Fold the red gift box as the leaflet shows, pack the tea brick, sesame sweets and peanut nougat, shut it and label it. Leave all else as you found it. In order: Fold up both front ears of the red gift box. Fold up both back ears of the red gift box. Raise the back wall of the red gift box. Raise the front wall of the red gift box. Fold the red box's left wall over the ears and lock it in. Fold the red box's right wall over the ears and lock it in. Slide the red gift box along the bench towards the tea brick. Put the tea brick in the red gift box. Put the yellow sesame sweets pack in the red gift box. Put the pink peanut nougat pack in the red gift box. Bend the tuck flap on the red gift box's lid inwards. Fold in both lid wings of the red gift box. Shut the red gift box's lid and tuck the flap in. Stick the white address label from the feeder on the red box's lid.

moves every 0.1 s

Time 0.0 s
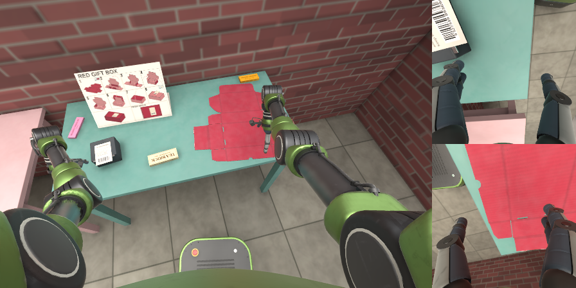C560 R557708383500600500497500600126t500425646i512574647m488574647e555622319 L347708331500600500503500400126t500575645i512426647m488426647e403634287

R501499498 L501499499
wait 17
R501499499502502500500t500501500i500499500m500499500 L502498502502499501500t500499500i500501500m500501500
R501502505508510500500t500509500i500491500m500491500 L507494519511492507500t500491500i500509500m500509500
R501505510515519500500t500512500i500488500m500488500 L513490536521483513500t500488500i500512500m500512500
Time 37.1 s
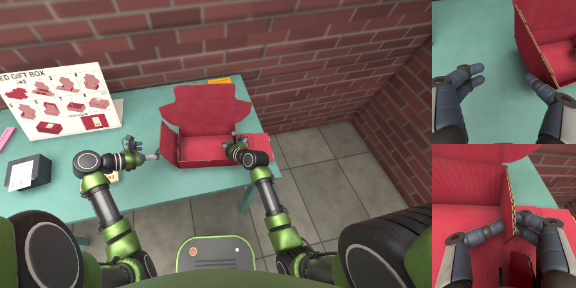C559 R522697374509558581597477506000t500494626i512509631m488506629e554654246 L432674349524566571596496471064t500541641i512460642m488460642e445654242

L538485505491500496500
L539490506490500495500t500501500
L540494507490498494500
L539500507489494493500
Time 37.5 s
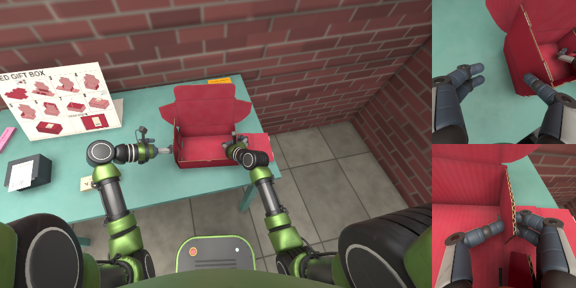C559 R522697374509558581597477506000t500494626i512509631m488506629e554654246 L447670351528574562595486474064t500541641i512460642m488460642e444654243

L539506507489490492500
L536513508490485492500
L533519509491482493500
L528525511493482495500
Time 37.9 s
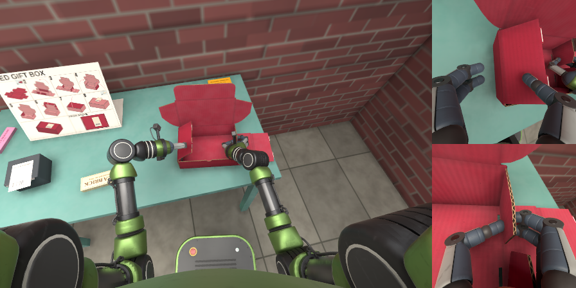C559 R522697374509558581597477506000t500494626i512509631m488506629e554654246 L458675354524579557597475494063t500540640i512460642m488460642e444654241

L523530513496484499500
L515532516498490506500t500503501
L508532519499495513500t500497494i500504494m500504494
L503524518499499513500t500495493i500505493m500505493
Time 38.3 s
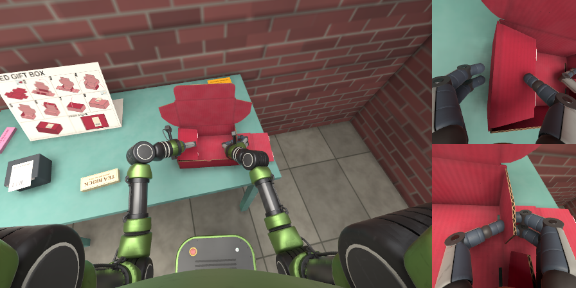C559 R522697374509558581597477506000t500494626i512509631m488506629e554654246 L463685359511582556598483506061t500541638i512462639m488462639e443654241

L500517515499500509500i500504493m500504493
L499512512498500506500t500494493i500504493m500504493
L498511510498500504500t500496498i500504495m500504495
L498511510498500505500t500499501i500505497m500505497
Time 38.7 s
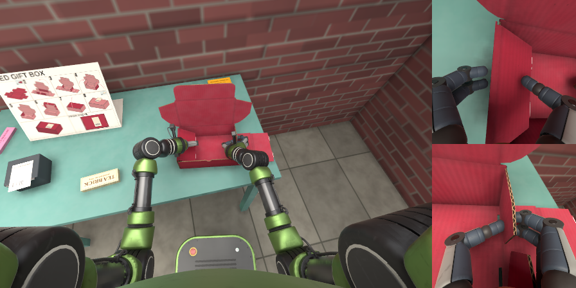C559 R522697374509558581597477505000t500494626i512509631m488506629e554654246 L462690363506584555599489506051t500536632i512467632m488467632e443654246

L498511511498500505500i500505499m500505499
L498512510499500506500
L499512510499500507500i500506500m500506500
L498513509499500509500i500505499m500506499
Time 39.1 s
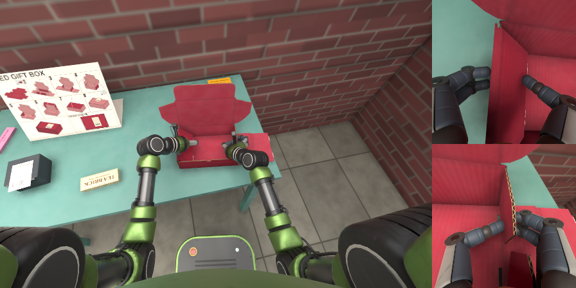C559 R522697374509558581597477505000t500494626i512509631m488506629e554654246 L461694367499585553600497506047t500537634i512473631m488473631e443654250

L498514509499500510500i500506499m500506499
L499514508499500510500i500505499m500505499
L499513508500500509500i500505500m500505500
L498507505500500507500i500502500m500505500
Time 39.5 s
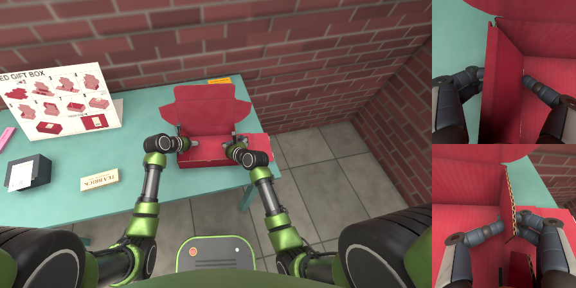C559 R522697374509558581597477505000t500494626i512509631m488506629e554654246 L460699370490584553599508506041t500537634i512478630m488479630e443654253

L498502503i500499500m500505500
L498497501500500503500t500490497i500505498m500504498
L497496500t500480493i500510495m500508495
L497497500t500473488i500515493m500512493
